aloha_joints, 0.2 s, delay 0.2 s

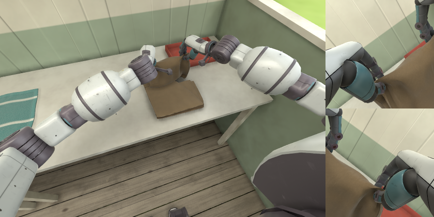R joints 37 60 -32 107 37 -33 28, 744 -345 200, 44 12 -89, 86 24 45, 2, tips 24 50 151, 31 73 154, 6 73 154. L joints 63 18 -69 102 -2 -69 64, 739 -152 197, 44 -11 -89, -86 22 -45, 2, tips 23 -51 151, 30 -74 154, 6 -72 154. Torso joints 542. Base. Head -18 56. Camera 130 -22 709, 53 -17 -83, -31 -95 0
[1.105, 0.311, -1.211, 1.782, -0.030, -1.210, 1.113, 0.01, 0.023, -0.051, 0.151, 0.030, -0.074, 0.154, 0.006, -0.072, 0.154, 0.643, 1.052, -0.561, 1.872, 0.654, -0.576, 0.494, 0.02, 0.024, 0.050, 0.151, 0.031, 0.073, 0.154, 0.006, 0.073, 0.154, 0.542, 0.000, 0.000, 0.000, -0.313, 0.977]

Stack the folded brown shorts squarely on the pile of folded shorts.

[1.046, 0.328, -1.238, 1.848, -0.122, -1.232, 1.154, 0.00, 0.026, -0.078, 0.138, 0.029, -0.051, 0.145, 0.007, -0.062, 0.149, 0.483, 1.078, -0.476, 1.939, 0.531, -0.509, 0.584, 0.00, 0.026, 0.079, 0.138, 0.029, 0.051, 0.145, 0.006, 0.062, 0.149, 0.542, 0.000, 0.000, 0.000, -0.313, 0.977]
